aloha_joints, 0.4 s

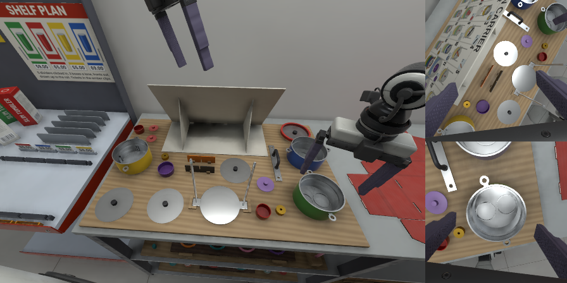R joints 118 43 -125 102 -72 72 -116, 464 -232 141, 0 0 -100, -24 -97 0, 128. L joints 125 19 -126 45 -33 94 -20, 577 165 362, -3 -33 -94, -65 -71 27, 128. Torso joints 359. Base. Head 13 45. Camera 149 18 530, 69 15 -71, 22 -98 0
[2.190, 0.332, -2.196, 0.785, -0.571, 1.646, -0.353, 1.00, 2.064, 0.750, -2.178, 1.780, -1.260, 1.263, -2.027, 1.00, 0.359, 0.000, 0.000, 0.000, 0.220, 0.785]

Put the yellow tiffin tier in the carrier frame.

[2.202, 0.447, -2.147, 0.914, -0.693, 1.417, 0.169, 1.00, 2.062, 0.750, -2.179, 1.779, -1.262, 1.259, -2.026, 1.00, 0.360, 0.000, 0.000, 0.000, 0.219, 0.785]
